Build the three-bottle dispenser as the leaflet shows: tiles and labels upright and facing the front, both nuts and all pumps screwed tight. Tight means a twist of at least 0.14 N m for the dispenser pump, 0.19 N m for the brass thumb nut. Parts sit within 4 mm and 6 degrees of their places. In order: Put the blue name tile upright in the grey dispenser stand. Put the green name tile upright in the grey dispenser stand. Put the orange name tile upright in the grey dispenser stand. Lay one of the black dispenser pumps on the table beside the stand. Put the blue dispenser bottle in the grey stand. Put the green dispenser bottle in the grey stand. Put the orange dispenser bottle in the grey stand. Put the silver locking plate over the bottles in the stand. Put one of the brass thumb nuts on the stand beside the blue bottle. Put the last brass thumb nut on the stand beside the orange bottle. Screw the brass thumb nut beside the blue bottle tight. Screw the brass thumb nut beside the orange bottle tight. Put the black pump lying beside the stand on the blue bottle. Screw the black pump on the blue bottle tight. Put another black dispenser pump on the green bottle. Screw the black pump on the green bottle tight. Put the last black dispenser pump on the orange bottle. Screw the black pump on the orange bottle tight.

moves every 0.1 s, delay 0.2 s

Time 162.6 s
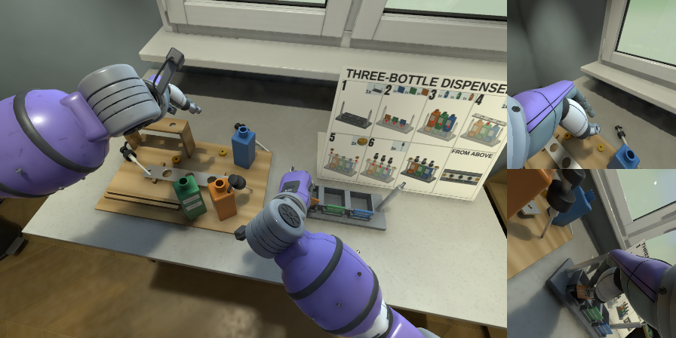C554 R534623318549586515504480598000t515542624i516555625m506544568r490540560e566603240 L471582353546578543568500427007t515469624i516437626m506456574r490460566e403563275 E503554

R505492500500502515500m500500497r500501498
R506496500500502517500
R506498500500502518500
R506499501501502519500
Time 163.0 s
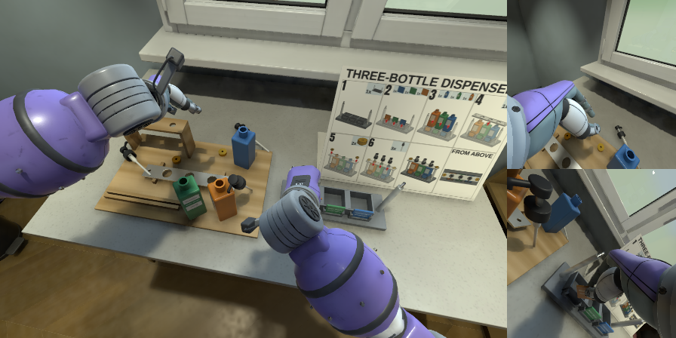C554 R535618318535593514509482598000t515542624i516555625m506544565r490542557e568603239 L471582353547577543568500426007t515469624i516437626m506456574r490460566e403563275 E503554

R506499501501502519500
R506499500500502518500
R506499500500502518500
R506500501501502519500e513497487
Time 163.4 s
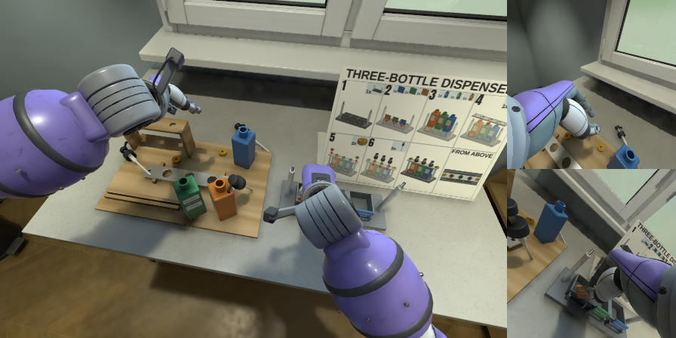C554 R536618318509599514517485597000t515542624i516555625m507544563r490542556e572602233 L471582353547577543568500426007t515469624i516437626m506456574r490460566e403563275 E503554

R507500501501503519500
R507500500500503518500
R506500500500502518500
R506501500501502519500
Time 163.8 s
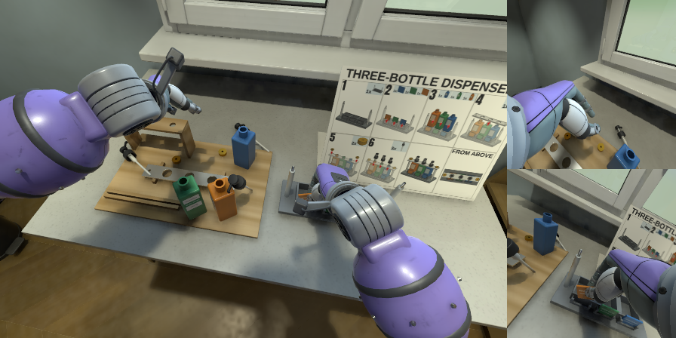C554 R538618319482597514523490597000t515542624i516555625m507544563r490542556e577601227 L471582352547578543568500426007t515469624i516437626m506456574r490460566e403563275 E503554

R506501500501502518500
R505500500500502515500
R504500501500501511500
R503501501500501508500
